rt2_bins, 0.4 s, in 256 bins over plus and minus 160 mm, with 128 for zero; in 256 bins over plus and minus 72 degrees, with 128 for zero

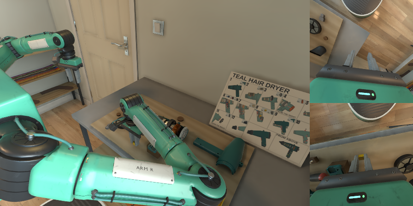R 432 -188 50, 0 -1 -100, 0 100 -1, 17. L 434 246 209, -1 -1 -100, -35 94 0, 40. Base. Camera 67 -594 651, 63 51 -58, 64 -77 2

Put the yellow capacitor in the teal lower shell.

0 142 101 164 129 127 128 227 128 128 128 128 128 128 163 128 128 128
